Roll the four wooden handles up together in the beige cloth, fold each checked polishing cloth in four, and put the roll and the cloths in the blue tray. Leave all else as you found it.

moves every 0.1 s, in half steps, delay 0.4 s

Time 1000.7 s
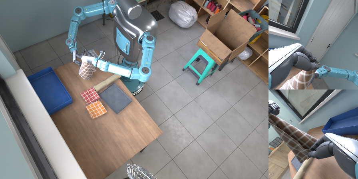C560 R438834494591520464461515409000t515542625i519553626m504549625e418797599 L443784483468531590594500534000t515462626i523451625m505450626e553776439

hold
hold
hold
hold
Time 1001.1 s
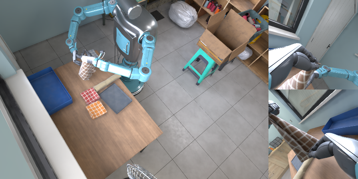C560 R438834494591520464461515409000t514542625i517553626m504549625e418797599 L443784483468531590594500534000t515462626i523451625m505450626e553776439

hold
hold
hold
hold
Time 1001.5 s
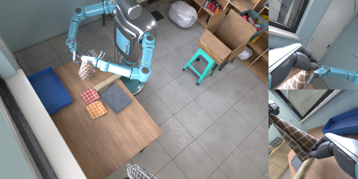C560 R438834494591520464461515409000t514542625i517553626m504549625e418797599 L443784483468531590594500534000t515462626i523451625m505450626e553776439

hold
hold
hold
hold
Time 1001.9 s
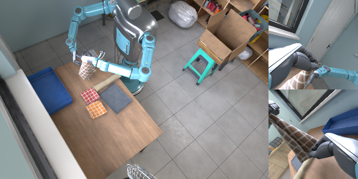C560 R438834494591520464461515409000t514542625i517553626m504549625e418797599 L443784483468531590594500534000t515462626i523451625m505450626e553776439

hold
R495492504503498507500 L502502497
R489484510504496512500 L505502491502500501500
R488478512505494515500e488452500 L506502490
R488480512506492518500e490448497 L506504490503500499500
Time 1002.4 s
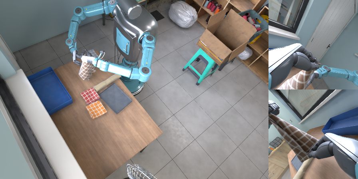C560 R438834494591520464461515409000t514542625i517553626m504549625e418797599 L443784483468531590594500534000t515462626i523451625m505450626e553776439

R487478511506492518500e494446499 L505504491
R486478512506494518500e495446497 L505504491503502502500
R488478512506494518500 L506504490
R488478512507492519500 L506504490503500502500
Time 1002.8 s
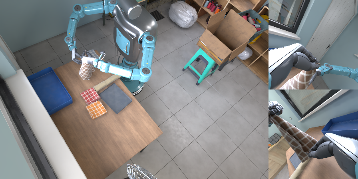C560 R436831496590531468463514408000t514542625i517553626m504549625e416788599 L445785481468529590594499534000t515462626i523451625m505450626e555778439

R488476512506492520500 L506504490
R489474510506492520500 L506506490502500501500
R492474509508492521500 L505506489502500501500
R492476509510490522500 L505506489504500500500e506520501
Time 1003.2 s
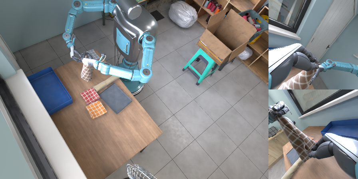C560 R433827499586544474465514407000t514542625i517553626m504549625e415777599 L446785479468527591594500533000t515462626i523451625m505450626e556780438

R493474508507490523500 L506506490504500500500
R494472506506490525500 L506508490503500502500
R497472505505488526500 L505506491503500502500
R497472505505486526500 L505506491
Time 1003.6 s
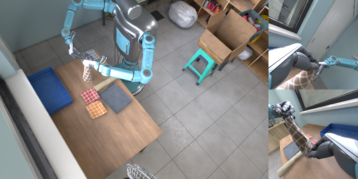C560 R430822502579558482469514406000t514542625i517553626m504549625e416767598 L447786477468525591594500534000t515462626i523451625m505450626e557783439

R499472506505486526500 L505508489504500500500e503520502
R499470506506488529500 L505510489e505524503
R498470503506488529500 L506510490503500502500
R501470503506486529500 L505508491503500502500
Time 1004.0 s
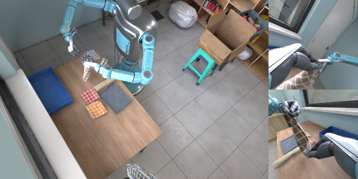C560 R429816503568573491474512404000t514542625i517553626m504549625e418757597 L448788475467523592594500534000t515462626i523451625m505450626e559786439

R500470504506484529500 L505510491503500502500
R500470504505484531500 L505510491504500500500
R501470503506486532500 L505510489504500500500e502522504
R503470502506486532500 L503510490503500502500e501526505
